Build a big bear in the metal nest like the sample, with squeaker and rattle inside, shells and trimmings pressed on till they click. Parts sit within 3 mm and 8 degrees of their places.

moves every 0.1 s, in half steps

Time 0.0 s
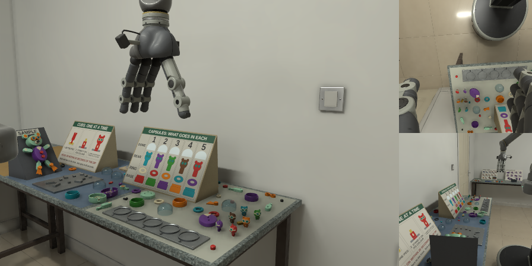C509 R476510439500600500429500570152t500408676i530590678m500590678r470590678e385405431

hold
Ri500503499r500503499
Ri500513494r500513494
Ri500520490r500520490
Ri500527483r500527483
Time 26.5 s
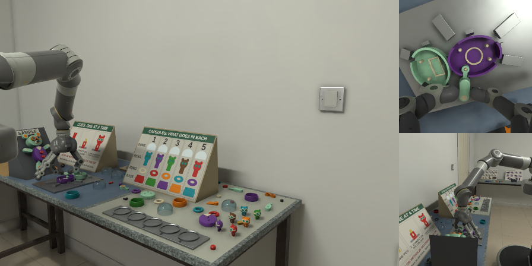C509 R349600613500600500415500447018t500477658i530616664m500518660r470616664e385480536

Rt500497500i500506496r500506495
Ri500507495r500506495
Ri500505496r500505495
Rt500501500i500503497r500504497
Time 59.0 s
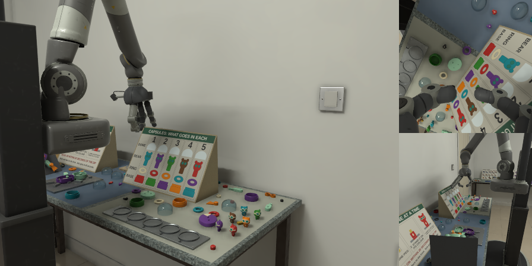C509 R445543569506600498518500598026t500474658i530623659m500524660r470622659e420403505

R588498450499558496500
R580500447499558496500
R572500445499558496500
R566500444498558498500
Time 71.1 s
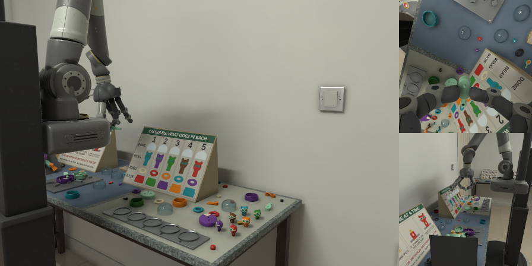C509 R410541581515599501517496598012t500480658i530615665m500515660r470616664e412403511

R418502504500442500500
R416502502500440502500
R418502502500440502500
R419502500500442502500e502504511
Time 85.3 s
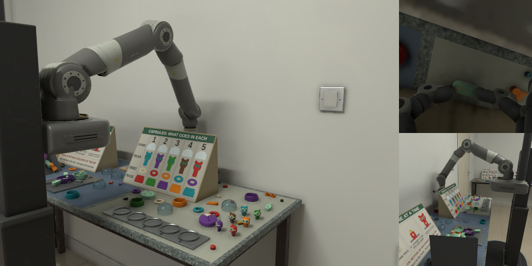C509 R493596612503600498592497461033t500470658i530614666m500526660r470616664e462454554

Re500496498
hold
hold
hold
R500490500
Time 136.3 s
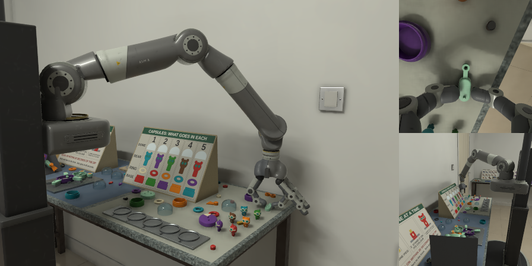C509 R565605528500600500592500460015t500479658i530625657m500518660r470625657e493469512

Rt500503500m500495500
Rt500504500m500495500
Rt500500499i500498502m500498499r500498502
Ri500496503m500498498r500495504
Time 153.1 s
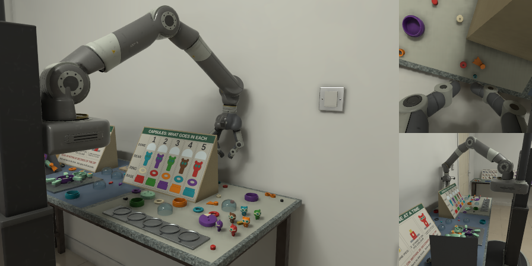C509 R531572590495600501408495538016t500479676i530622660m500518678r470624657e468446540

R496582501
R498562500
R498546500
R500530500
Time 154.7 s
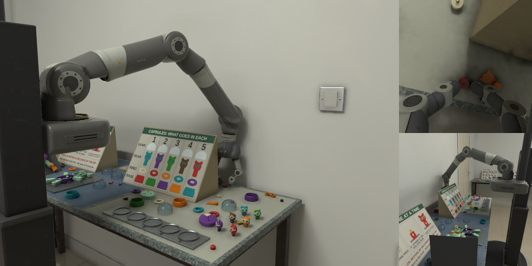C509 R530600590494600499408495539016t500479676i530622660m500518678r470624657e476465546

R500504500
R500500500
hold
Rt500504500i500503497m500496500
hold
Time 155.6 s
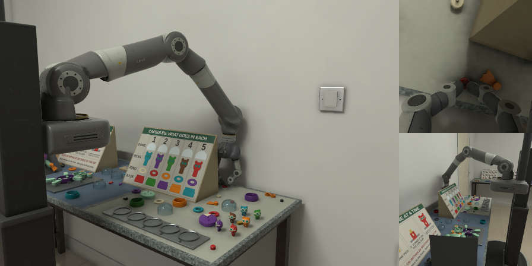C509 R530600590494600499408495539002t500485676i530621660m500511678r470624657e476465546

Rt500504500m500495500
Rt500504500
Rt500504500
Rt500502499i500503497m500495498r500499501
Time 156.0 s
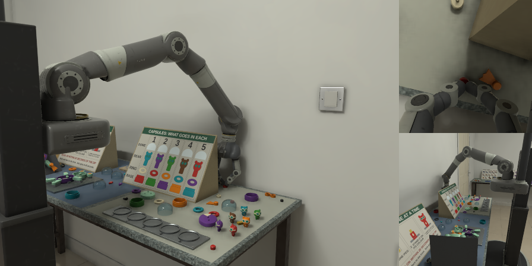C509 R530600590494600499408495539000t500488676i530621660m500509679r470624657e476465546

Rt500504498i500499500m500491496r500495504
Rt500505497i500495504m500490495r500493506
Ri500493505r500492506
R500500500t500505498i500495504r500492506
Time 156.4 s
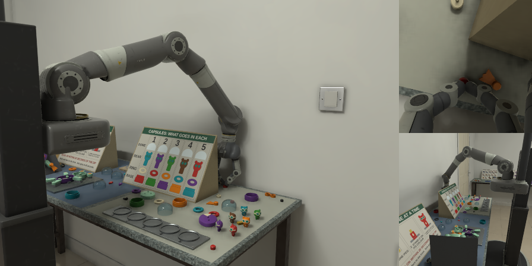C509 R530600590494600499408495539000t500488676i530610669m500509678r470617663e476465546

R500496500i500497502r500492506
R500494500i500499500r500492505
R500490500r500492505
R500486500i500496502r500492505e490492509
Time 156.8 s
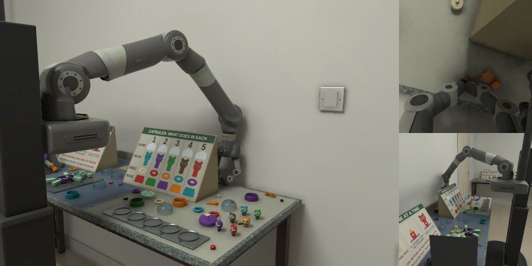C509 R530599590494600499408495539000t500487676i530608670m500508678r470607670e476464546

R500480500i500493504r500492505e491488505
R498476502i500492504r500492504
R500476498i500494503r500491504
R500480500i500495502
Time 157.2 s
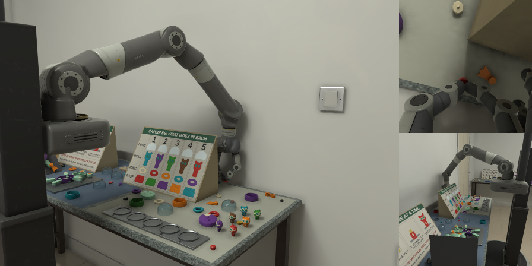C509 R530594590494600499408495539000t500487676i530600674m500508678r470597675e474461546

R500488500i500495502
R500494500
hold
hold
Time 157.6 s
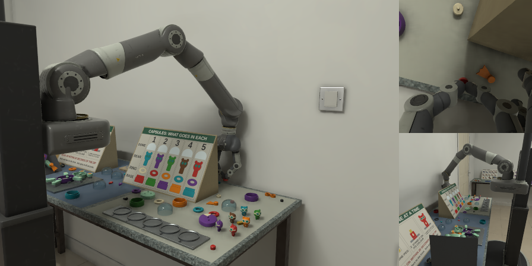C509 R530592590494600499408495539000t500487676i530595676m500508678r470595676e473460546

R500486502
R500470502
R498464500
R498466500
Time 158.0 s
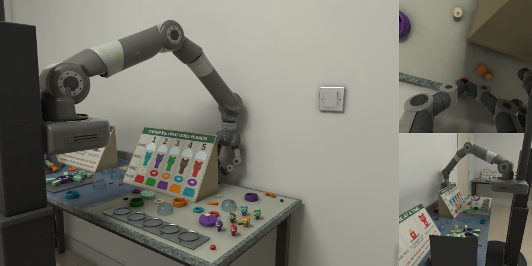C509 R530586590494600499408495539000t500487676i530595676m500508678r470595676e472457545

R500466500
R500464500
R500456500
R498450500
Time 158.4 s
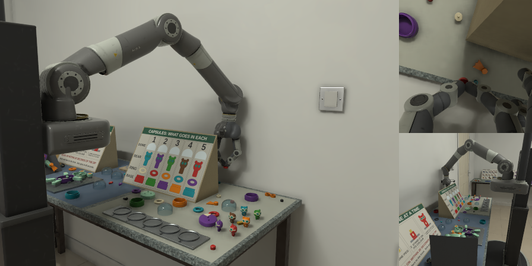C509 R530577590494600499408495539000t500487676i530595676m500508678r470595676e470451543

R496446499
R496442501
R494422501
R490402500
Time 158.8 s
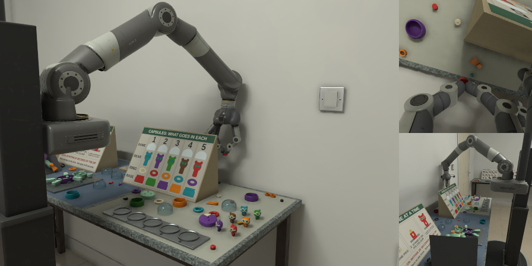C509 R529561590494600500408495539000t500487676i530595676m500508678r470595676e466443540

R484394501
R477396502498500502500e459450489
R471398503e455452488
R461400505
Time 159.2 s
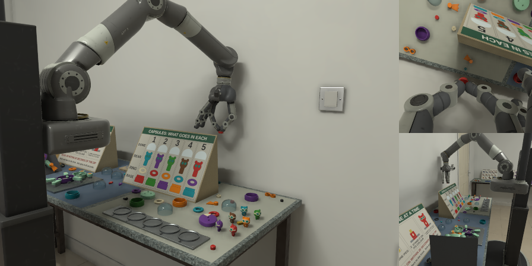C509 R523538591494600499408495539000t500487676i530595676m500508678r470595676e457431536

R444412505
R428430506
R410464507
R399496507
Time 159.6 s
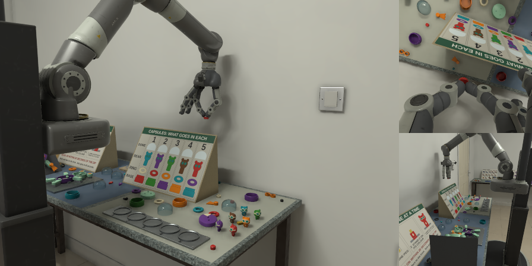C509 R506526592494600499408495539000t500487676i530595676m500508678r470595676e445420531

R395516509
R395524509
R395528509
R397528507
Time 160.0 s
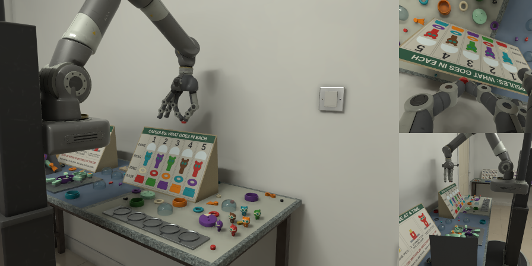C509 R485531594494600499408495539000t500487676i530595676m500508678r470595676e434414528

R397528507
R395528507
R395528507
R397526507
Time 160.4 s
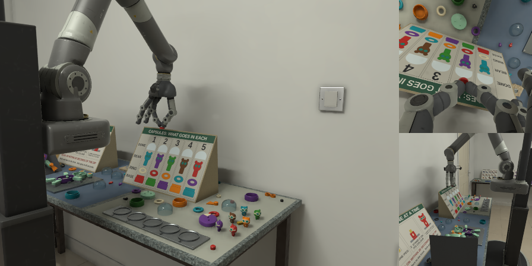C509 R462537595494600499408495539000t500487676i530595676m500508678r470595676e426410527

R397526507
R397526507
R395528507
R397528507
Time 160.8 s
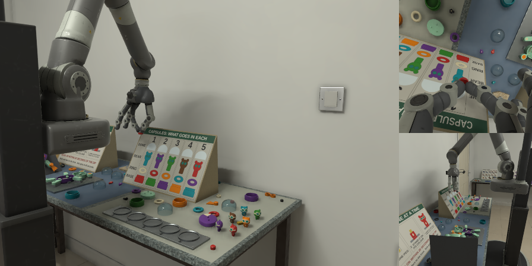C509 R438543597494600499408495539000t500487676i530595676m500508678r470595676e419409527

R397526507e467500513
R396526505
R396528505
R398528505
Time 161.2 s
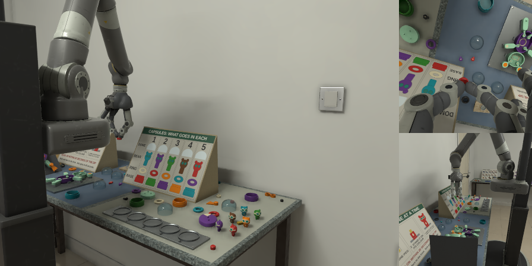C509 R412551598494600498408495539000t500487676i530595676m500508678r470595676e412410531

R398526505
R396526505
R396526505
R398526505
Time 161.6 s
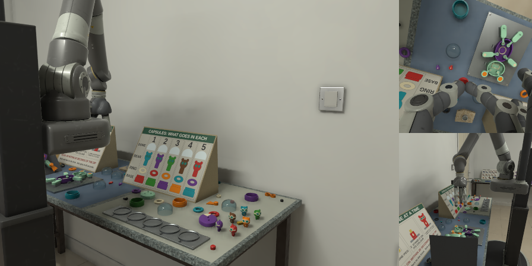C509 R389557599494600498408495539000t500487676i530595676m500508678r470595676e405412536

R396528505
R398532505
R402540504
R408552503
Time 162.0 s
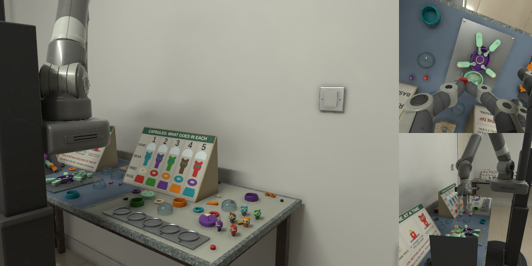C509 R369563600494600498408495539000t500487676i530595676m500508678r470595676e395417544

R420568503e443542547
R437578503
R459578501
R482572501
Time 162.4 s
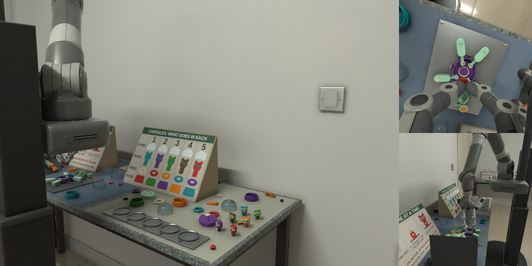C509 R354582600494600498408495539000t500487676i530595676m500508678r470595676e384427555

R496556501
R502542500
R502526500
R502514498
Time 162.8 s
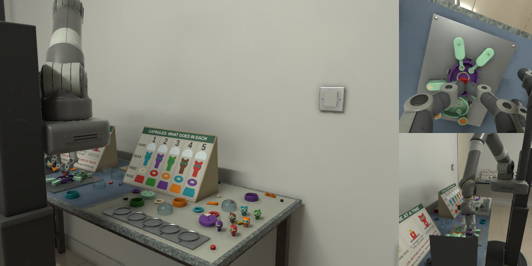C509 R353590601494600498408495539000t500487676i530595676m500508678r470595676e381434561

R500506500
hold
hold
hold
R500504498
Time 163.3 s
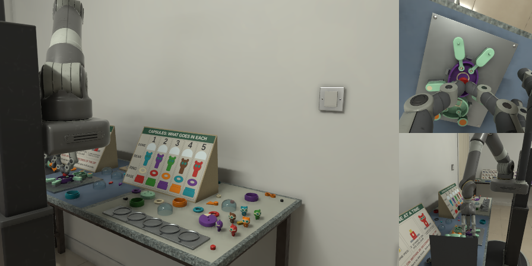C509 R353591601494600499408495539000t500487676i530595676m500508678r470595676e381435561

R500510500
R500516500
R500520500
R500516500
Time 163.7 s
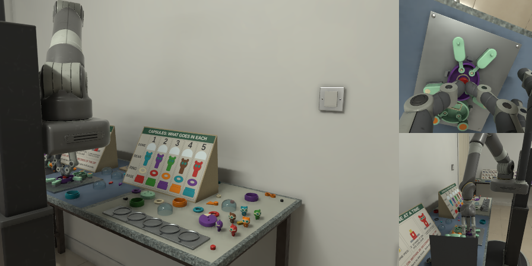C509 R353594601494600499408495539000t500487676i530595676m500508678r470595676e380437563

R500508500
R500504498
hold
hold
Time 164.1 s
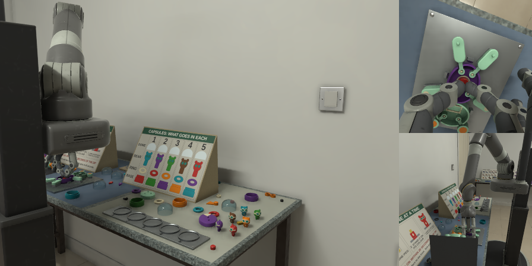C509 R353596600494600499408495539000t500487676i530595676m500508678r470595676e380438564

R502500500
hold
R500500500
Rm500491496
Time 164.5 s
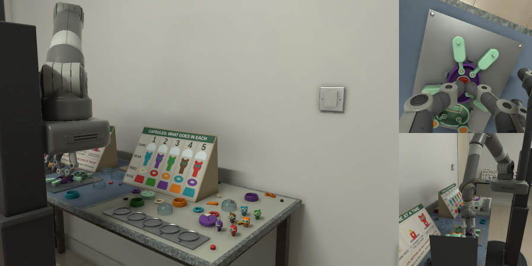C509 R353596601494600499408495539000t500487676i530595676m500508678r470595676e380438564

R500498500t500503498i500507497m500495497r500508497
R500494500t500498499i500520489m500503499r500516491
R500492500t500494500m500508500r500521487
R500492498i500517488m500508501r500516489
